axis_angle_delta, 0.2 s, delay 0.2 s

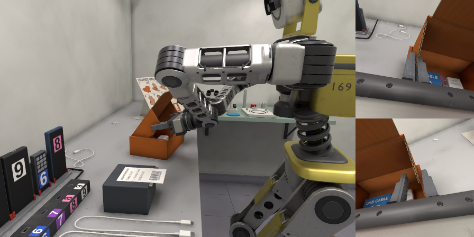R 478 -200 124, 96 -8 -27, -9 -100 -3, 28. L 486 8 122, 96 -1 -27, 0 -100 3, 3. Base. Camera 179 787 354, 27 -94 -23, -96 -28 2

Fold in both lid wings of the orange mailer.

right position: -4.0 -1.7 0.1; rotation: -0.36 0.91 -0.21 0.1
left position: 0.0 0.0 -0.1; rotation: -0.43 0.90 0.09 0.3; gripper: 0.5
base: 0.0 0.0 0.0
